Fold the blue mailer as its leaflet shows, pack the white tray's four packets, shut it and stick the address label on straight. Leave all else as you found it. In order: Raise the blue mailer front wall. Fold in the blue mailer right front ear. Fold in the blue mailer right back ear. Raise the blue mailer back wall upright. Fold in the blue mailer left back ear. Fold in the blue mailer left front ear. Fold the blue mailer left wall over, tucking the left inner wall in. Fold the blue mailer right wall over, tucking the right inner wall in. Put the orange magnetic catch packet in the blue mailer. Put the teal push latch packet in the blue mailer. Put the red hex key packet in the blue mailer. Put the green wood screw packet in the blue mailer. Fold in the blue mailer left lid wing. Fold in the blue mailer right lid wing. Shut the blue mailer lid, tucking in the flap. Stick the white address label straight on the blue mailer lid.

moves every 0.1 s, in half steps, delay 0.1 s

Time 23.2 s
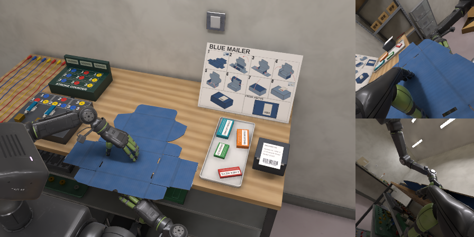C542 R440774424434553553458415532096t515488623i521606624m504606625r487607622l472604602e466759325 L429748471504600500404504528096t515513623i521394624m505394626r487393622l472396602e339700447

Lm498497500
R503500503 Lt499496501
R504502504 Lm498497499
R504502504
Lt500495501
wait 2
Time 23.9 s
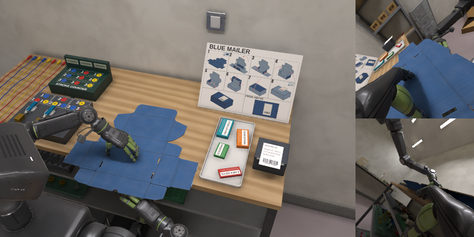C542 R441775425434553553458415532096t515488623i521606624m504606625r487607622l472604602e466759325 L429748470504600500404503528096t515513622i521394624m504394625r487393622l472396602e339700447

Lt500494502
hold
hold
R500488497500502500500 L497526500
R497472494499504501500 L497528500t500494501
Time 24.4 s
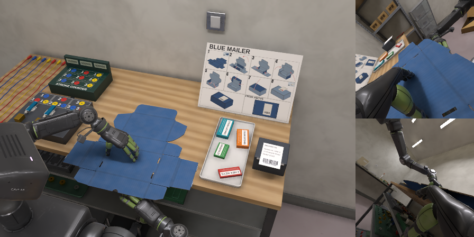C542 R441774425434553553458415532096t515488623i521606624m504606625r487607622l472604602e466759324 L429748470504600500404503528096t515513623i521394624m504394625r487393622l472396602e339700447

R495458490499504501500
R495450490497504500500 Lt500493502
R497446494494504495500m500503499 Lt500492502
R500442500492504490500 Lm498497501
R505442510490502488500r500503499 Lt500493501
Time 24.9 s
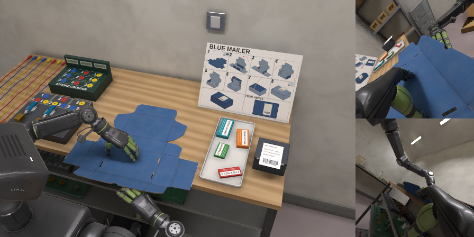C542 R440760423439559553456419539096t515488623i521606624m504607625r488605622l473601604e469757319 L429748471503600501404503528096t515512623i521394624m503393625r487393622l472396602e339700447

R507446520487502485500r500503499 L497528500499500501500t500494501
R513452531485504481500m500499500l499506497 Lt500496501
R516458539483504480500l498507496 Lm501499500
R518466546482504478500l497508496
R519476550481504477500l495507496 Lt499496500m502499500
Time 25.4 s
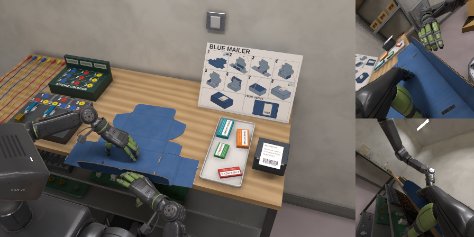C542 R443750430451574545445433550096t515488623i521606624m504606625r488608621l475602604e483754329 L429748471503600501404503528096t516512623i521394624m502393625r487393622l472396602e339700447

R522488553479506478500r500499500l495507496 Lm503499501
R524500551479506478500l495505497
R522508544484504482500l496502499 Lt498495502m503500501
R517512532487504488500l499499501
R508502497488502489500l501497502 Lt498495501m503501500
